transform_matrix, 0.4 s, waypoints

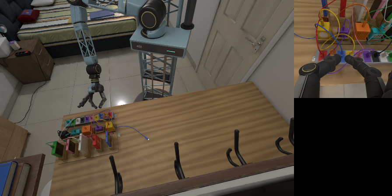R 479 -321 121, 70 28 -65, 41 -91 6, 8, tips 0 -17 175, 30 126 156, 0 14 178, -30 125 156. Camera 904 252 1016, -54 -21 -81, -31 95 -4
matrix: 0.577 0.414 0.704 0.479 0.313 -0.908 0.278 -0.321 0.755 0.060 -0.654 0.121; gripper: 0.008; thumb: 0.000 -0.017 0.175; index: 0.030 0.126 0.156; middle: 0.000 0.014 0.178; ring: -0.030 0.125 0.156

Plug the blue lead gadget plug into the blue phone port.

matrix: 0.575 0.417 0.704 0.478 0.312 -0.907 0.282 -0.320 0.756 0.058 -0.652 0.132; gripper: 0.009; index: 0.030 0.125 0.157; middle: 0.000 0.015 0.178
